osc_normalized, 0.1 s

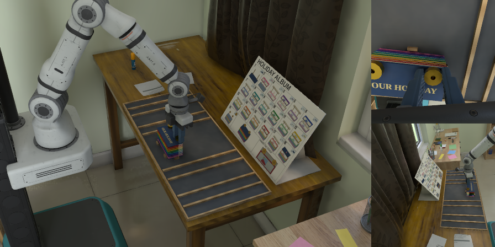R 465 -213 86, 0 0 -100, 18 -98 0, 24. Camera -32 -1389 1112, 32 73 -60, 92 -40 1

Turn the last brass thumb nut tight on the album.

[0.000, 0.000, 0.000, 0.000, 0.000, 0.000, 0.99]
